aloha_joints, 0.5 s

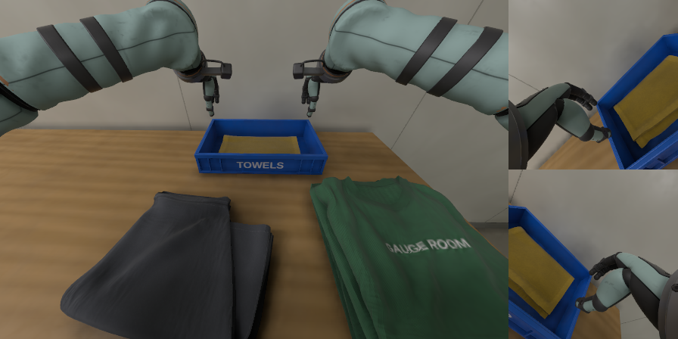R joints 127 56 -78 76 95 -84 78, 740 -140 212, 21 0 -98, 98 -2 21, 47, tips 13 10 104, 18 69 106, 4 69 105. L joints 129 52 -80 73 95 -82 77, 745 111 212, 21 0 -98, -98 1 -21, 47, tips 13 -10 105, 18 -69 105, 3 -69 105. Torso joints 79. Base. Head 0 18. Camera 289 0 372, 77 0 -64, 0 -100 0
[2.243, 0.908, -1.390, 1.268, 1.657, -1.437, 1.337, 0.58, 0.013, -0.010, 0.105, 0.018, -0.069, 0.105, 0.003, -0.069, 0.105, 2.213, 0.982, -1.356, 1.330, 1.650, -1.469, 1.361, 0.58, 0.013, 0.010, 0.104, 0.018, 0.069, 0.106, 0.004, 0.069, 0.105, 0.079, 0.000, 0.000, 0.000, 0.002, 0.315]

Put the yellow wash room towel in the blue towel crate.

[2.275, 1.011, -1.379, 1.419, 1.682, -1.487, 1.404, 1.00, 0.013, 0.011, 0.104, 0.018, -0.085, 0.105, 0.003, -0.090, 0.105, 2.247, 1.080, -1.347, 1.477, 1.674, -1.527, 1.426, 1.00, 0.012, -0.010, 0.103, 0.018, 0.088, 0.104, 0.003, 0.090, 0.105, 0.079, 0.000, 0.000, 0.000, 0.003, 0.315]
